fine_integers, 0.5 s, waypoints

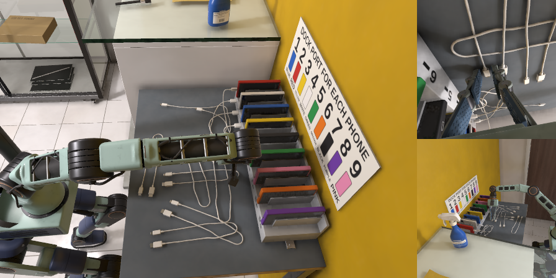R 636 38 24, -5 47 -88, -99 -11 0, 22. Base. Camera 503 -477 802, 9 61 -79, 99 -10 4
63616,3826,2431,-20606,18465,5138,2200,0,0,0

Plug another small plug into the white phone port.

63595,3868,2514,-20452,18622,5082,111,5,7,0
